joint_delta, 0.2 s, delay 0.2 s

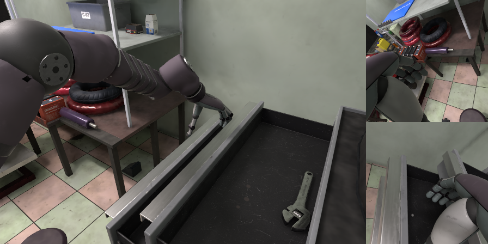R joints 30 32 -11 78 -54 35 71, 545 -738 215, 0 0 -100, 27 -96 0, 114, tips 15 -25 137, 21 109 141, 4 109 141, -13 110 136, -28 110 119. L joints -89 47 -70 80 10 55 25, 560 -73 474, 0 0 -100, -100 0 0, 114, tips 15 24 137, 21 -109 141, 4 -109 141, -13 -110 136, -28 -111 118. Torso joints 433. Camera -87 -544 648, 84 -15 -53, -18 -98 -1

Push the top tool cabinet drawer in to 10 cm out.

R636489557461555472372500t500500500l499505496
